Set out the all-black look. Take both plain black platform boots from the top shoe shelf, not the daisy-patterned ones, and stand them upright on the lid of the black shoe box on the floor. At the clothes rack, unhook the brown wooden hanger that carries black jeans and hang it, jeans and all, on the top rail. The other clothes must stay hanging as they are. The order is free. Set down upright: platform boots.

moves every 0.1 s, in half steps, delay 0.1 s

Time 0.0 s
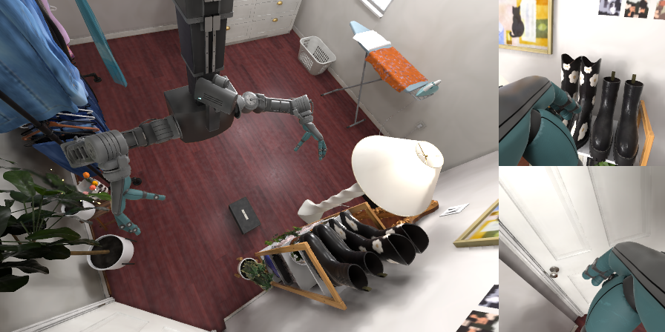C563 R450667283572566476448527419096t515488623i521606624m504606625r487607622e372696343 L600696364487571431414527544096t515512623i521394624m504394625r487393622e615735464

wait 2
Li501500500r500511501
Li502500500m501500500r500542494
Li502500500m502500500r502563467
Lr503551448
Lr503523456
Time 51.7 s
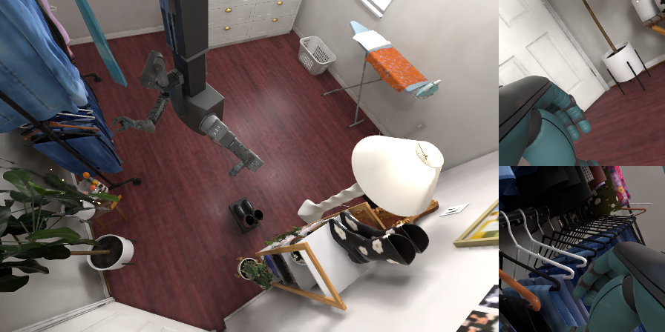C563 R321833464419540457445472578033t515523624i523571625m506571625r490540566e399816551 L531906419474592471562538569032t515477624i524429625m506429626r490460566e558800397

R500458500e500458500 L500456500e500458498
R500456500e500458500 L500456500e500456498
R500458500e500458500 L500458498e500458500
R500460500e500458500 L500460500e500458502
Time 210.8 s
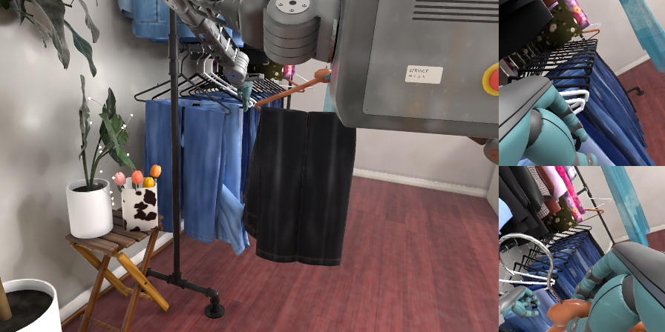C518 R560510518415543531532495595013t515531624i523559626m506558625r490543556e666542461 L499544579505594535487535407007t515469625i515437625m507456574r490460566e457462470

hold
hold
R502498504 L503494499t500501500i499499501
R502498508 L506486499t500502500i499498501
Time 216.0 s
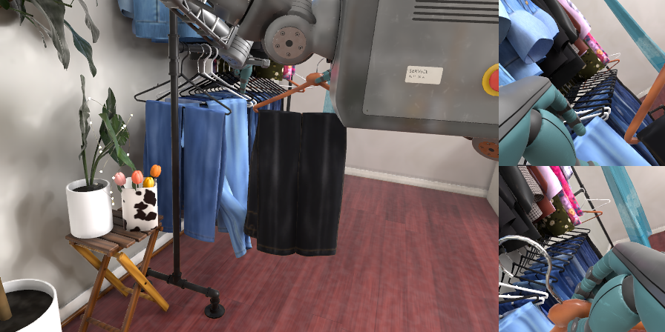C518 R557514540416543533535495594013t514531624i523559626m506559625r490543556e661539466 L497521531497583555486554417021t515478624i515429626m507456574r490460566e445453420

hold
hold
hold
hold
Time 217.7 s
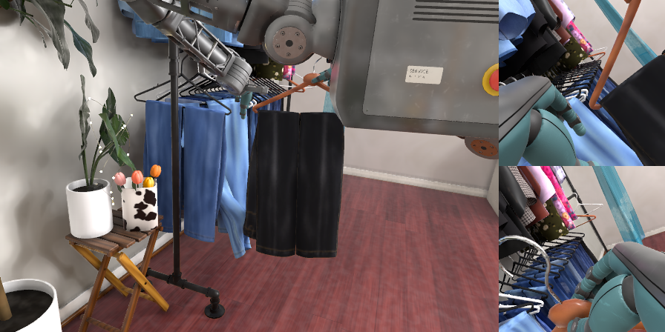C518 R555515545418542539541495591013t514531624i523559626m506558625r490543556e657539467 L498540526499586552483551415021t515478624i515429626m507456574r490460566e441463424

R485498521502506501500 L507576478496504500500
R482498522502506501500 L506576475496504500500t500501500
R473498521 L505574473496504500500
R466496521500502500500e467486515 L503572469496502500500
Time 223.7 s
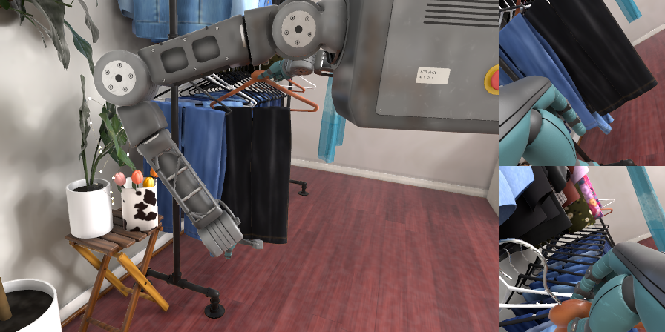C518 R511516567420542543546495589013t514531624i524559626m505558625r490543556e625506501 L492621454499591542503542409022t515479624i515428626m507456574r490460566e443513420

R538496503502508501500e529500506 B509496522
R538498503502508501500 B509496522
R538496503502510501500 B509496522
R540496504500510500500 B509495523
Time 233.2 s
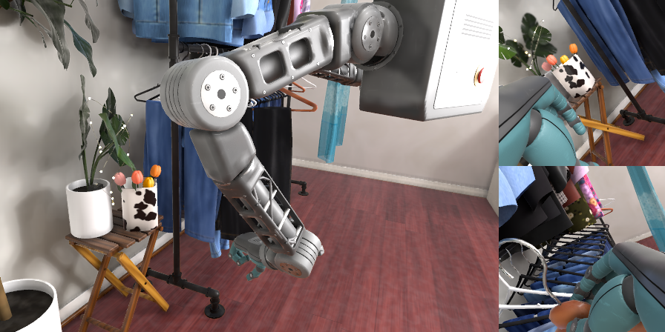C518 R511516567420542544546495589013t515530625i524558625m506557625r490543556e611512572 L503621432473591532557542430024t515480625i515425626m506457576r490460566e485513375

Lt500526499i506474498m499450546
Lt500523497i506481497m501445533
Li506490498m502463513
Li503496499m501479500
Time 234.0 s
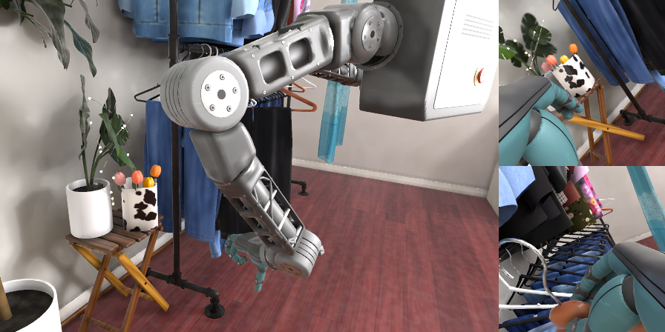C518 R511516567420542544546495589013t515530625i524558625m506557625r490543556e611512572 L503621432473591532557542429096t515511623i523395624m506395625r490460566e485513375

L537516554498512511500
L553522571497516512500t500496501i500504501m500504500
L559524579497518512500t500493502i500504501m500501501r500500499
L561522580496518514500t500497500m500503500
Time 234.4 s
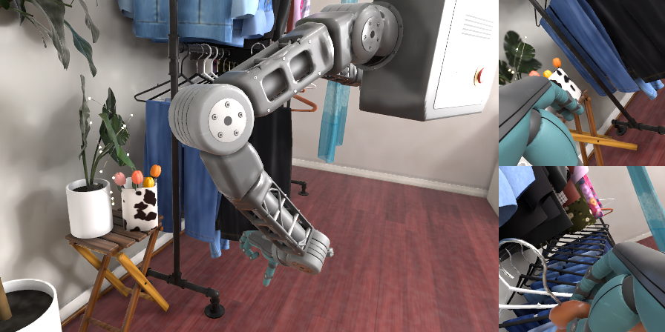C518 R511516567420542544546495589013t515530625i524558625m506557625r490543556e611512572 L512624444470589533547545424094t515508624i523399626m506398625r490460566e487522377

L561522580496520514500t500494501i500503500m500504500
L559524579496520514500t500501500i500501500m500501500e524564541
L558524581496518514500t500497499i500503499m500505500r500500501e524562545
L558522581496518514500t500499500i500499500m500502500e527560547
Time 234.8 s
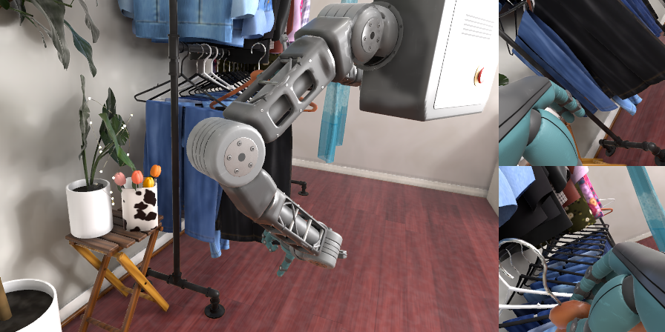C518 R511516567420542544546495589013t515530625i524558625m506557625r490543556e611512572 L524629461465587535531546417088t515504625i523402626m506400625r490460565e493536384

L558522581497518512500t500489501i500504501m500506500r500500499
L558522581497520512500t500497500i500504500m500505500r500499500
L554518583494520513500t500499499i500503499r500499500
L548512586493518515500t500502499i500501499m500505500r500500501
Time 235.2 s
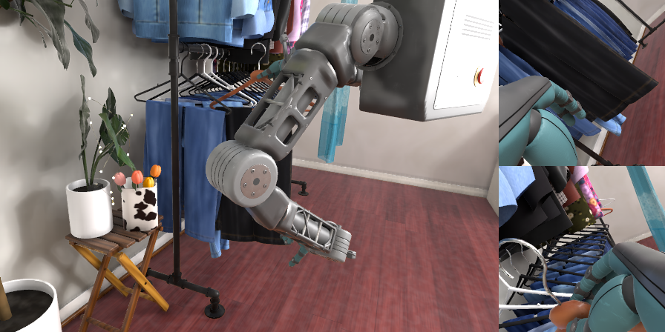C518 R511516567420542544546495589013t515530625i524558625m506557625r490543556e611512572 L537634478461584538514546413075t515497625i523407626m506407625r490459566e499548394

L539508588493518515500t500499499i501503500e522534559
L533504587494518513500t500497500i500505500m500504500e517526560
L528500588494518513500t500496500i500505500e515522559
L525498589492518514500t500496500i500501500e515520559
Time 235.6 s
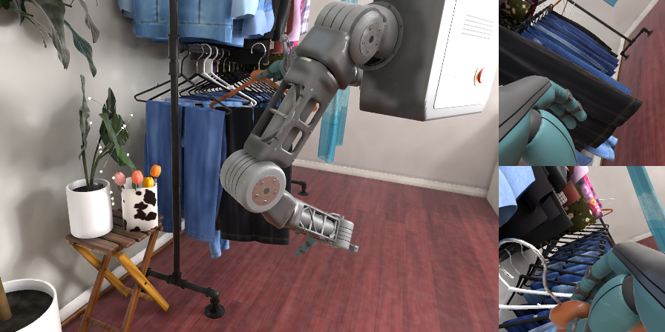C518 R511515567420542544546495589013t515530625i524558625m506557625r490543556e611512572 L545635495457582539500543410072t515497624i524410626m506411625r490460566e505556406

L525496589492518514500t500487500i500505500m500507499r500500498e514518561
L526496591492518514500t500496500m501503500r500500499e516514562
L524496590492518514500t500496500m500503500e518512565
L524496590493518512500t500501500i500502500r500500501e520508567
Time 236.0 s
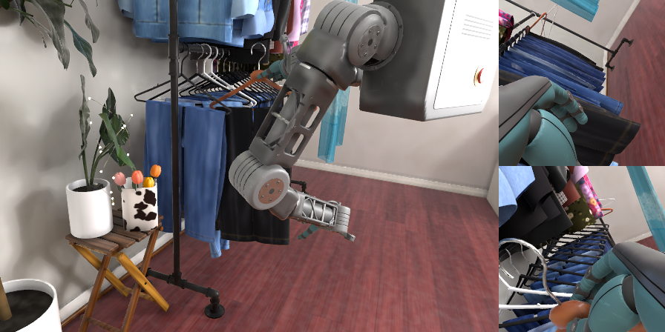C518 R511515567420542544546495589013t515530625i524558625m506557625r490543556e611512572 L551635516453579540482536408057t515488625i523415625m506416625r490460565e508560419

L525496589493518512500t500498500m500502500e520506569
L525496589492516514500t500499500i500502500m500502500e522504570
L525496589493516515500t500496500i500503500m500502500e524500574
L525496589493518515500t500499500m500502500
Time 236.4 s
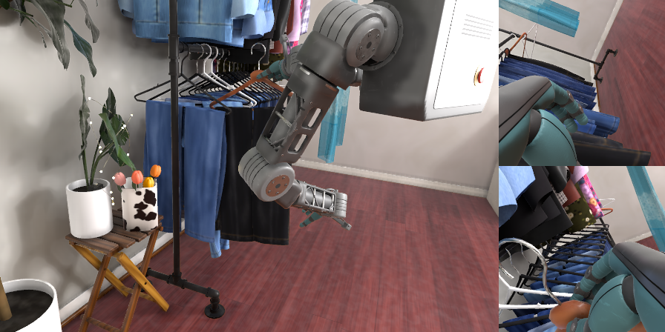C518 R511516567420542544546495589013t515530625i524558625m506557625r490543556e611512572 L556634535450576541467528410055t515487625i523417625m506418625r490460566e513561434

L522496575494516510500t500496500m500502500
L514498556495512508500t500501500m500501500
L507500530
hold
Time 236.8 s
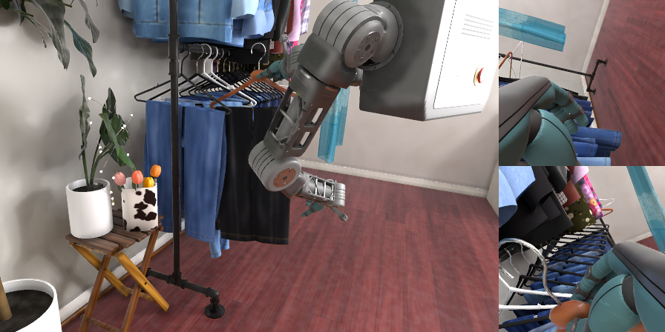C518 R511515567420542544546495589013t515530625i524558625m506557625r490543556e611512572 L560633548449574543457522412050t515485625i523419625m506420625r490460566e518560447

hold
hold
L494502510
L490506524t500499500
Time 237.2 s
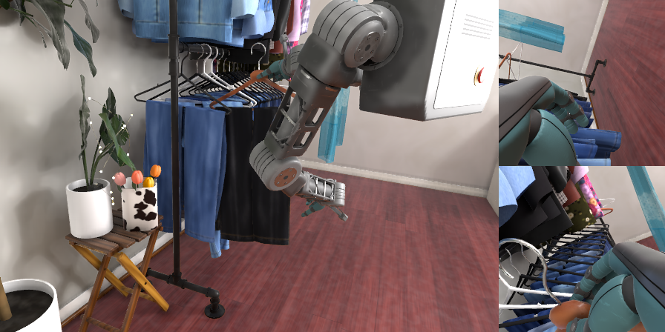C518 R511516567420542544546495589013t515530625i524558625m506557625r490543556e611512572 L560634549449574543456521413052t515487625i523419625m506420625r490460566e519560448

L484510537t500494500i500503500m500503500r500500499
L479514546t500497500r500501500
L478516547t500492499i500504500m500504500r500500499
L478518547t500499500r500500501
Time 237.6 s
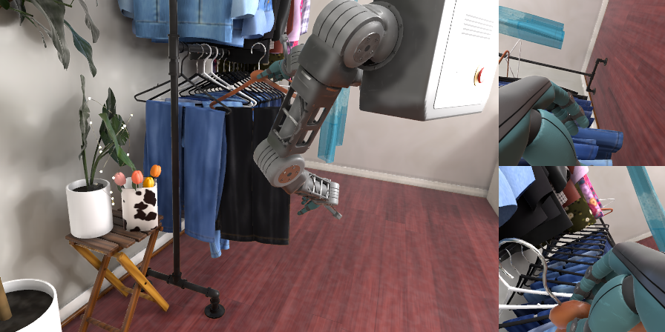C518 R511516567420542544546495589013t515530625i524558625m506557625r490543556e611512572 L557636556449574543456521413046t515483625i523421625m506422625r490460566e521559452

L474518545498500499500t500496500i500502500r500499500
L473516540t500501500r500500501e514488535
L471516527t500502500e506490525
L470514514t500502500i500501500e502494513
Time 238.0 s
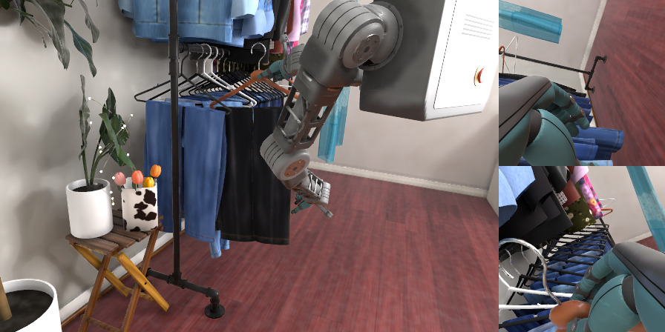C518 R511516567420542544546495589013t515530625i524558625m506557625r490543556e611512572 L551640566449575543456520412041t515480624i523424625m506424625r490460566e525557459

L469514504
L468512502t500499500
L470512503i500501500m500501500
L470512507m501500500
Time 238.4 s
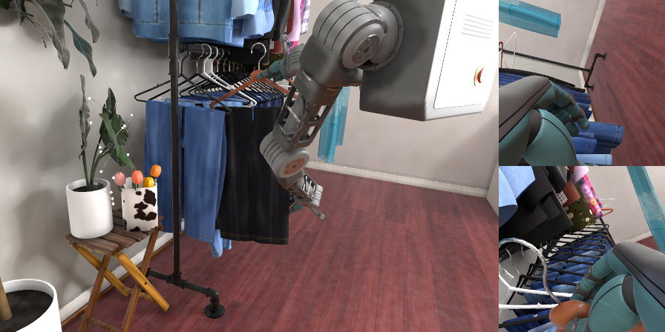C518 R511516567420542544546495589013t515530625i524558625m506557625r490543556e611512572 L545643567449575543456520412042t515481624i523425625m506424625r490460566e525556461

L471512508t500495500i500503500m500502500r500500499
L470510510t500497500m500503500
L470510510t500493498i500504499m500504499
Rt507534485i496480491 L470510510t500499500i500502500m500503500
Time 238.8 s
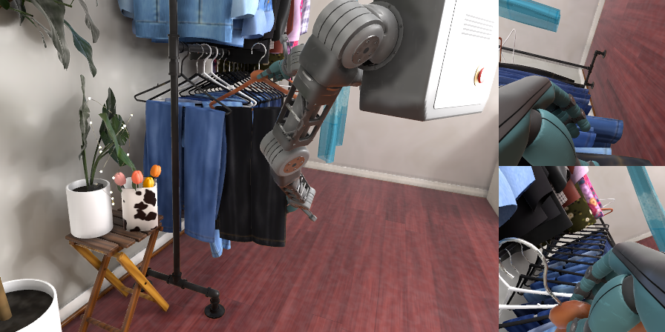C518 R511516567420542544546495589013t515530625i524558625m506557625r490543556e611512572 L539645569449575543456520412036t515478624i523428625m506427625r490460566e525556462

L470512510t500496500i500502500
Rt507534486i498481492m500490495 L472512511t500501501m500502501r500500501
Rt506533486i502483493 L478510510t500496499i500503499m500503499r500500499
L482506506t500502500i501500500m500501500r500500501
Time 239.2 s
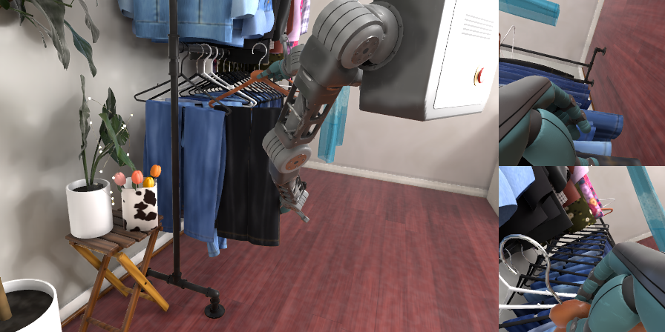C518 R511516567420542544546495589013t515530625i521559625m506557625r490543556e611512572 L533648570449575543456520412030t515475624i523430625m506430625r490460566e526555465

Ri497481492 L491502504
Li500499501r500500501
hold
Lt500496500i500505500m500505500
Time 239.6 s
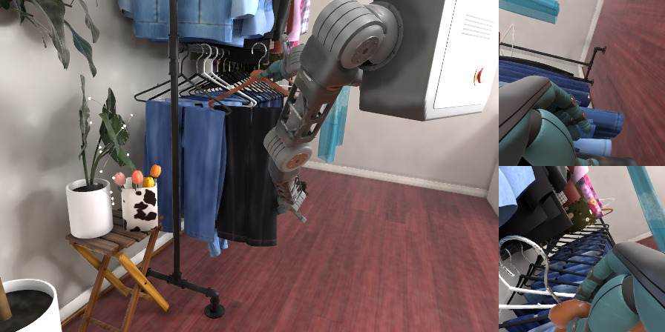C518 R511516567420542544546495589013t515530624i520559625m507558625r490543556e611512572 L532648571449575543456520412031t515476624i524430625m506430625r490460566e527554466

Ri500482493 Li500506500
Li500506500m500505500
Lt499497500i500506500m500505500
Lt499497500i500506500m500505500
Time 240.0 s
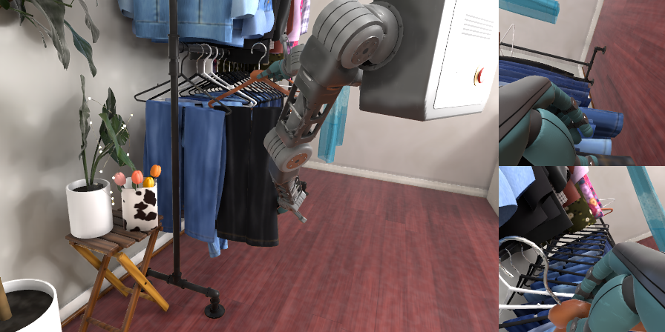C518 R511516567420542544546495589013t515530624i522559625m507558625r490543556e611512572 L532648571449575543456520412021t516472624i524436626m506436625r490460566e527554466

Rt505533486i498481492 Li500506500m500505500
Lt500497500i500506500m500505500
Lt500497500i500506500m500505500
Lt500496501i500506500m500505500
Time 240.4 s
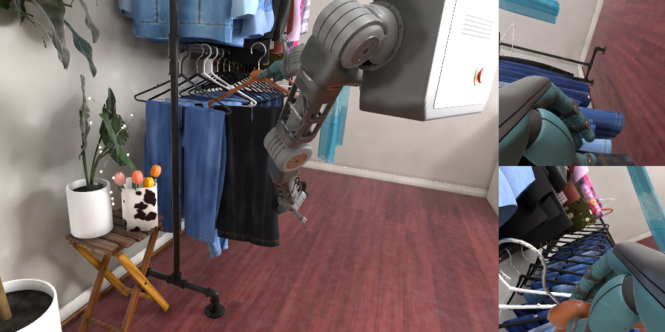C518 R511516567420542544546495589013t515530624i525558625m507558626r490543556e611512572 L532648571449575543456520412011t515468624i524444626m506442625r490460566e527554466

Lt500496500i500507499m500505500
Rt506533486i495481491 Lt500495500i500507499m500505500
Lt500494500m500505500
Lm500505500
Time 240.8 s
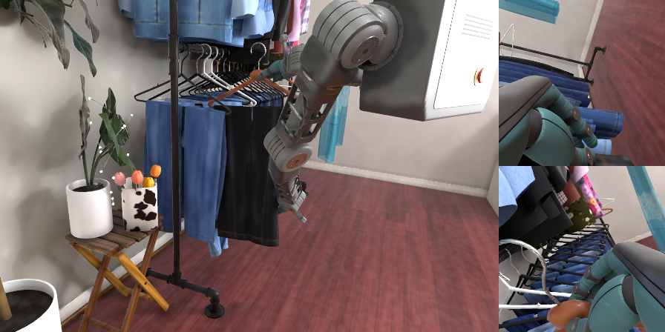C518 R511516567420542544546495589013t515530624i525558625m507558626r490543556e611512572 L532648571449575543456520412000t515464624i524451625m506447626r490460566e527554466

Lt500495500m500505500
Lt500493500
Lt500492499
Lt500491499
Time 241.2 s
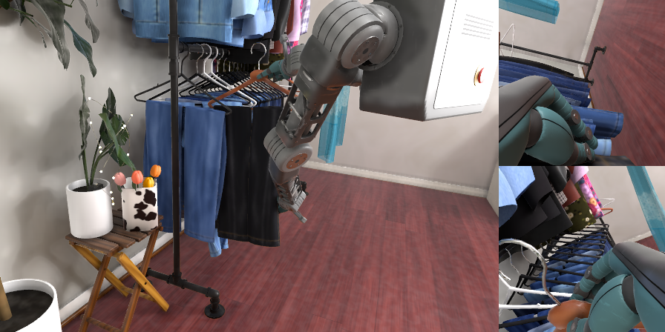C518 R511516567420542544546495589013t515530624i524558625m507558626r490543556e611512572 L532648571449575543456520412000t515461626i524453625m507452627r490460566e527554466

Lt501485494i498506498m499507496r500500498
Lt503473488i496511495m498513492r500500497
Lt504464483i494515493m497517489r500500497
Li493513494r500500497
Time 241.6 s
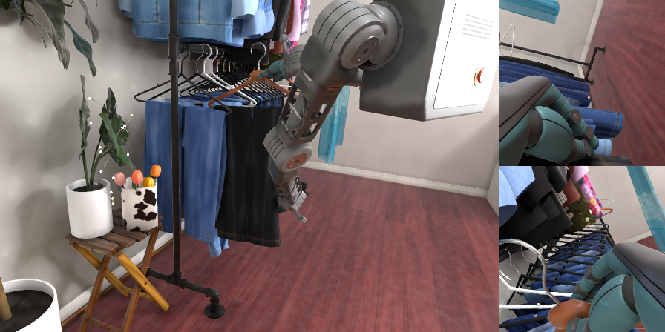C518 R511516567420542544546495589013t515530624i524558625m507558626r490543556e611512572 L532648571449575543456520412000t515456625i526454624m506452626r490460564e527554466

Lr500500497
Li494514493r500500497
Lr500500497
Lr500499497
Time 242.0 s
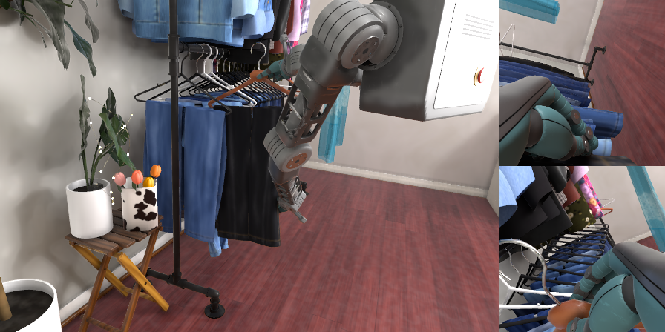C518 R511516567420542544546495589013t515530624i524558625m507558626r490543556e611512572 L532648571449575543456520412000t515454624i524453625m507452626r490460561e527554466

Lr500499497
Li494516492
Lr500499498
Rt507533485m499489494
Li493514493r500499499
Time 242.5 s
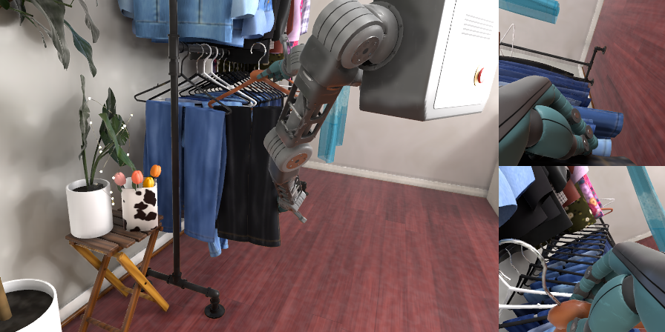C518 R511516567420542544546495589013t515530624i524558625m507558626r490543556e611512572 L532648571449575543456520412000t516453624i525453625m507452626r490459557e527554466

Lt503471485i493514493r500499499
hold
hold
hold
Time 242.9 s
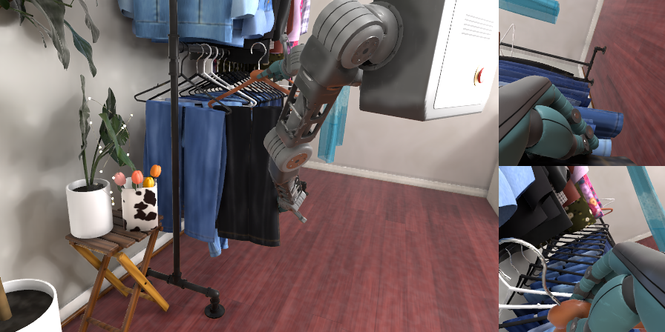C518 R511516567420542544546495589013t515530624i524558625m507558625r490543556e611512572 L532648571449575543456520412000t516453624i525453625m507452626r490457556e527554466

hold
hold
hold
hold
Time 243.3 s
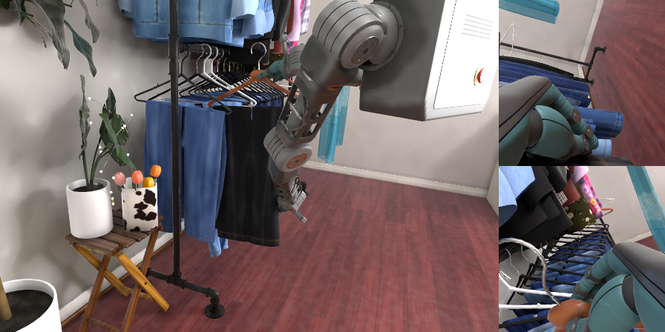C518 R511516567420542544546495589013t515530624i524558625m507558625r490543556e611512572 L532648571449575543456520412000t516453624i525453625m507452626r490457555e527554466

hold
hold
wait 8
Rt507533486i496482492
hold
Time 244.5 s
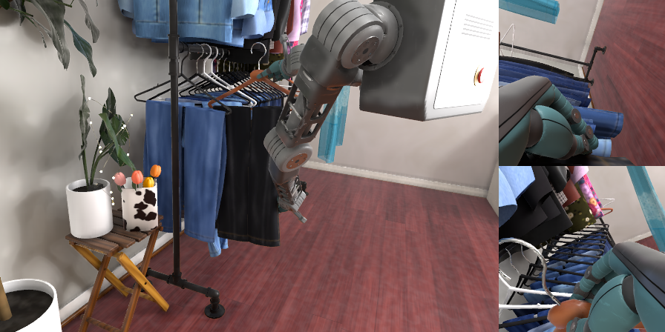C518 R511516567420542544546495589013t515530624i524558625m507558625r490543556e611512572 L532648571449575543456520412000t516453624i525453625m507452626r490457555e527554466

hold
hold
hold
hold
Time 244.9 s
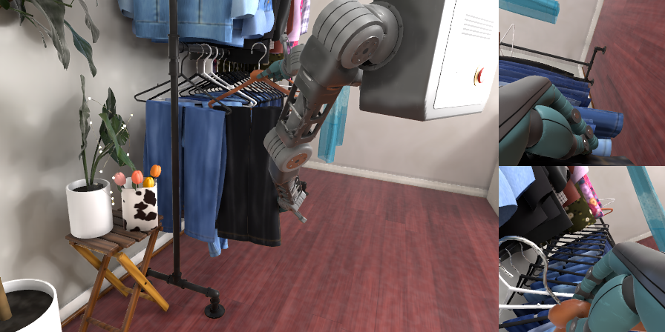C518 R511516567420542544546495589013t516530624i522559625m507558625r490543556e611512572 L532648571449575543456520412000t516453624i525453625m507452626r490457555e527554466

hold
hold
hold
hold
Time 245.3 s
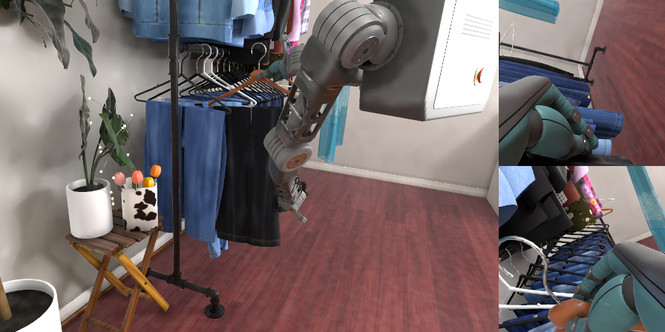C518 R511516567420542544546495589013t516530624i522559625m507558625r490543556e611512572 L532648571449575543456520412000t516453624i525453625m507452626r490457555e527554466

L503498499t503474487i494512494m498514491r500500501
L507496497t501487494i497506497m499506495r500501505
L512494496t500506499i498494500m500493498r500503507
L516492493t499508500i499492502m500494500r500501506
